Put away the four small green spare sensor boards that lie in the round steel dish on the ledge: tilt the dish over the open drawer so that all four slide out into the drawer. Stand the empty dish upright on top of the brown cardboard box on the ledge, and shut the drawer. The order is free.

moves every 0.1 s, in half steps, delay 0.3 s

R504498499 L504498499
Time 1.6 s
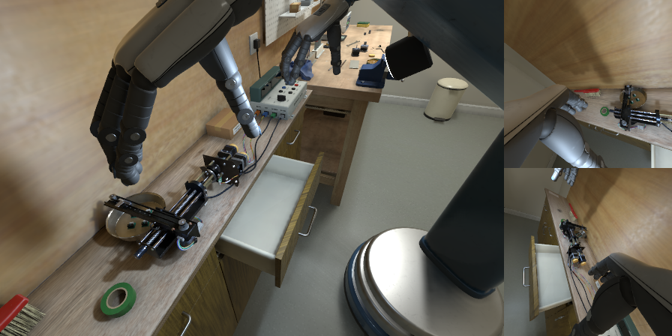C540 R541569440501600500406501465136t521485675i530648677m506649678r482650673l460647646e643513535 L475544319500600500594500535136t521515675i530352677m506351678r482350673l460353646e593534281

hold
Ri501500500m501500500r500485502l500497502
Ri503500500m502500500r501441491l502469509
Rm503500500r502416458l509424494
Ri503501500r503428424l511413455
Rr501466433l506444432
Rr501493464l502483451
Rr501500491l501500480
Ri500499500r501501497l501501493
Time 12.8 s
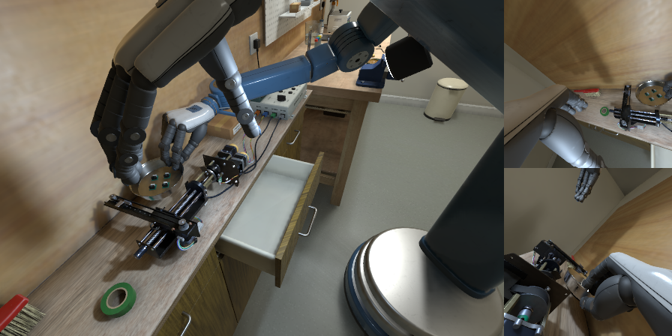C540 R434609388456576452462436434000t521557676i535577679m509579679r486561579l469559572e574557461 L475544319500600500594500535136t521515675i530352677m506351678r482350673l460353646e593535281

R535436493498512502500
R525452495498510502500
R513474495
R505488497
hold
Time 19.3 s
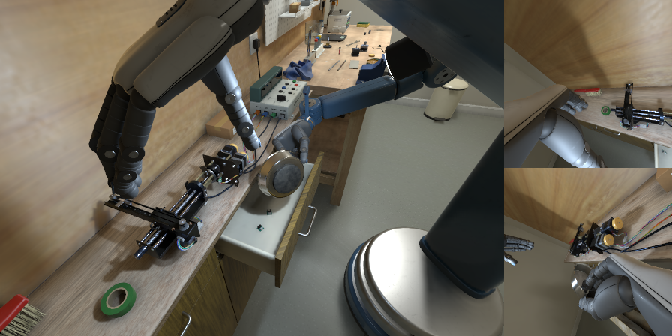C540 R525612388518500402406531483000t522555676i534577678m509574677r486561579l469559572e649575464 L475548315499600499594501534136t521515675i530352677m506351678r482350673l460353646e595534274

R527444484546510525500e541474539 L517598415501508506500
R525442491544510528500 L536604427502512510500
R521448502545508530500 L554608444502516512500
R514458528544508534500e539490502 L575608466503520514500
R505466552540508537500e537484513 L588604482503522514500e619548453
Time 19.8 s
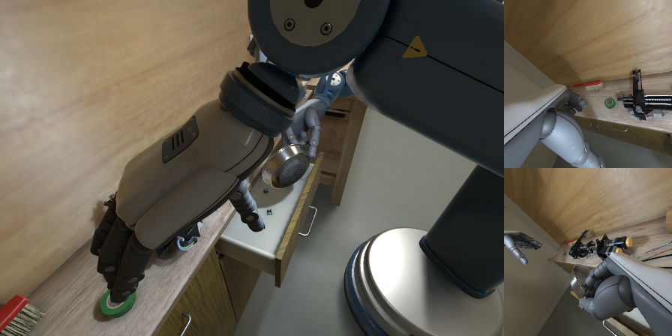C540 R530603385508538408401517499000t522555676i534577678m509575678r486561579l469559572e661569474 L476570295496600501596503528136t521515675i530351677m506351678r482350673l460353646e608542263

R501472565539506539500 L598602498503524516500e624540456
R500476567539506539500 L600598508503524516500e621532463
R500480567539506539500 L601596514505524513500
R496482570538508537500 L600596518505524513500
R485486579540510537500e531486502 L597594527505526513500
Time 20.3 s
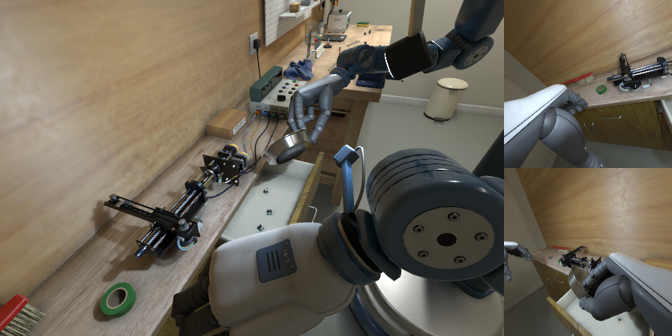C540 R531595393487568428401489507000t522555676i534577678m509575678r486561579l469559572e674565475 L491595287487599503598513512136t521515675i530351677m506351678r482350673l460353646e637554250

R471490590540510535500e513488514 L598592539505526513500
R455496597537510531500t501525490i495482492m499490494e494498511 L590586553503524514500
R443502601534510526500e483508497 L585582566502524512500
R439506602531512522500e476514491 L577576578504524511500
R437506601531512522500 L570570584504522511500
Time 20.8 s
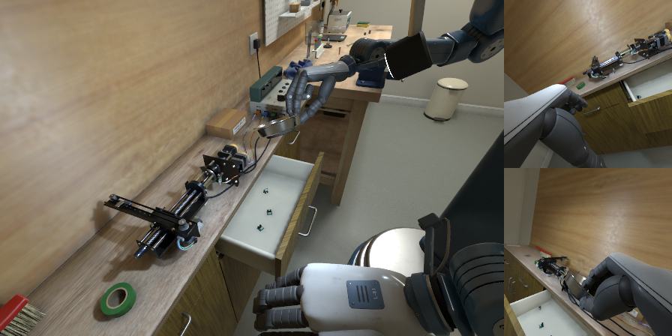C540 R526590416456580460412452502000t521556676i534577678m509577679r486561579l469559572e684560476 L518622293474596511595527488136t521515675i530351677m506351678r482350673l460353646e666559244

R437508599531514522500 L566564593504520511500
R437510599529514521500 L562556602504520509500
R436516589522514516500 L557550607502520510500
R436522576515512511500t503524491i496483493m499487493 L553550608502520510500
R438526564505512505500 L553550610504520509500
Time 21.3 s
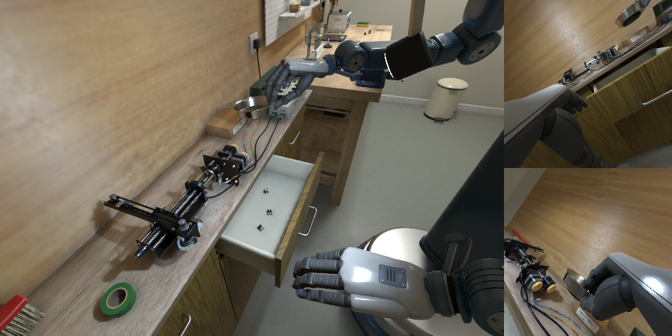C540 R511591441439578485422438494000t520556676i533577678m509578679r486561579l469559572e678563477 L535640311467593518588537471136t521516675i530351677m506351678r482350673l460353646e678563248

R443528552500512502500 L552550606504520509500
R455524538498510500500 L552548604502518510500
R470518524498508500500 L551546600502518510500
R486508513498506500500 L547538588504516507500
L537532572503514505500
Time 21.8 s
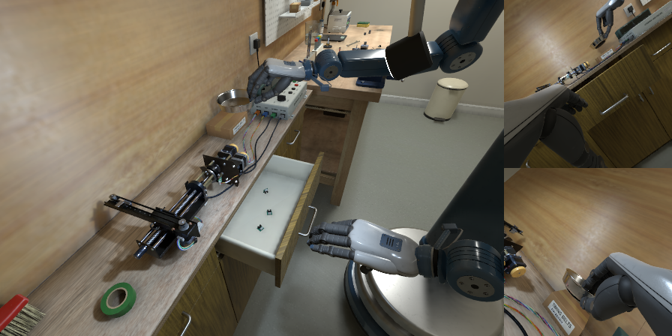C540 R494596462431573501427432493000t520556676i533576678m510579679r486561579l469559572e665568474 L549654340462589526578546457136t521516675i530351677m506351678r482350673l460353646e680569258

L527522552501510504500
L517514535501506504500
L511506516
hold
hold
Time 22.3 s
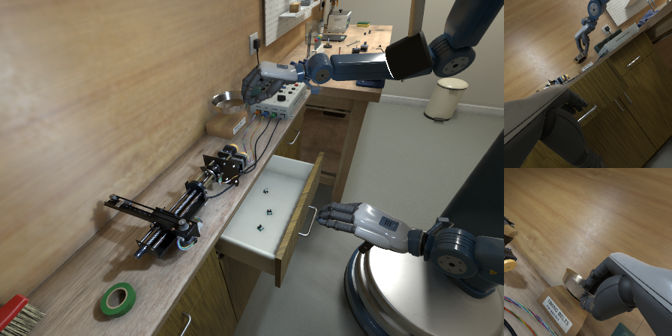C540 R488600466432573504427432497000t520556676i533576678m510579679r486561579l469559572e661570472 L560665365459585533566552447136t521516675i530351677m506351678r482350673l460353646e679573269

hold
hold
hold
Rt504523491m498486493
R502494500 L504496497
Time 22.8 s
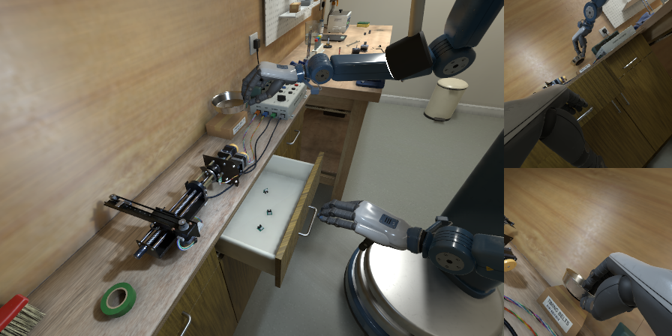C540 R488600466432573504427432497000t520556676i533576678m510579679r486561579l469559572e661570471 L562666367459585533565553446136t521516675i530351677m506351678r482350673l460353646e679574270

hold
hold
hold
R500504498502500498500
R496514499501500494500
R493520497500498492500t505523491m499485492
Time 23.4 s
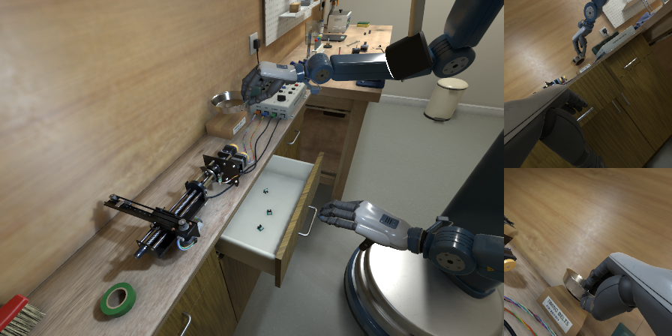C540 R487600467432573504427432497000t520556676i533576678m509579679r486561579l469559572e660570471 L562666367459585533565553446136t521516675i530351677m506351678r482350673l460353646e679574270

R491522498500498492500
R494520499501500494500
R496516499 L502498500
R500514500
R500512500502500500500t503518494i498487495m498489494
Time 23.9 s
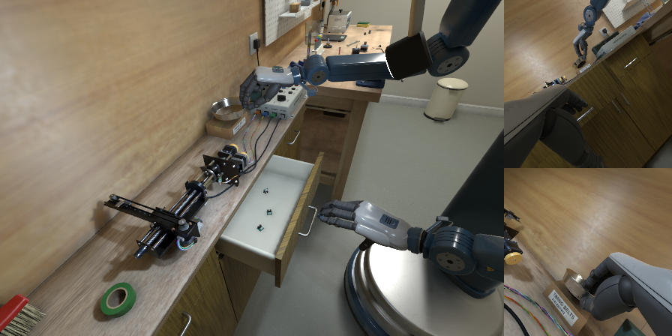C540 R485606466437578504422437496000t520556676i533576678m510579679r486561579l469559572e657570474 L562666367459585533565553446136t521516675i530351677m506351678r482350673l460353646e679574270

Rt501506498i499496498m499496498
R502500500500500500500t500499500i500501500m500501500
hold
Ri500501500m501501500
Rt500500499i500501500m500501500
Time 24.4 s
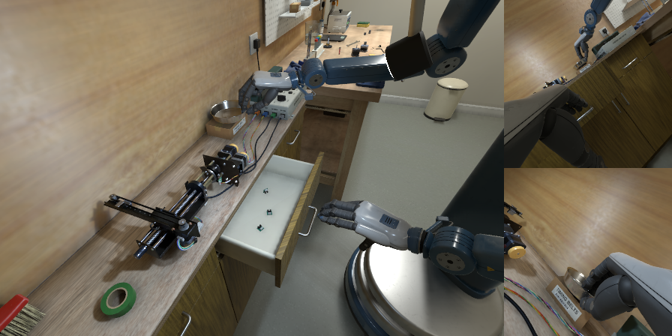C540 R485609467439579505421439496001t520555676i533577678m509579679r486561579l469559572e655571473 L562666367459585533565553446136t521516675i530351677m506351678r482350673l460353646e679574270

Rt500498500i500504500m500503500
Rt501494500i500508500m500507500r500499502l501498503
Rt501489500i500511500m500509499r500499505l501497504
Rt501487500i500511500m499510499r500495507l501497508
Rt500491500i500508500r500498508l500499505
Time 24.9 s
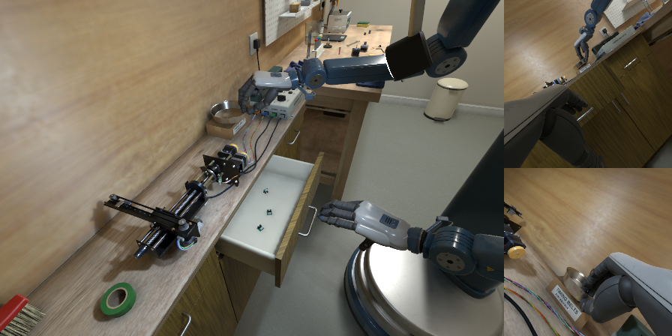C540 R485609467439579504421439496008t520552676i533580678m510582679r486561579l469559572e655571473 L562666367459585533565553446136t521516675i530351677m506351678r482350673l460353646e679574270

Rt500497501
Rr500501505l501500502
Rr500500503l501500502
Rr500500503l501500502
Rr500500503l500500503
